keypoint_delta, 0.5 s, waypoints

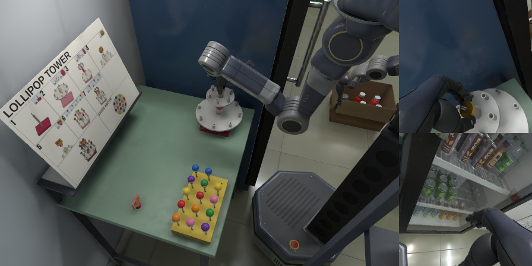R 550 842 885, 0 100 0, -66 0 75, 96, tips 15 -12 123, 21 106 124, 4 106 125, -13 107 122, -28 104 102. L 69 670 753, 0 100 0, -17 0 -99, 23, tips 15 -28 124, 24 -65 125, 6 -66 125, -10 -41 57, -22 -41 51. Base. Camera 1652, -1 78 63, 100 1 0

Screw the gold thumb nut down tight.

R500500500t500500500i500500500m500500500r500500500 L500499501506500494496500507t500503500i500497500m500497500r501500500l500500501 B500500500
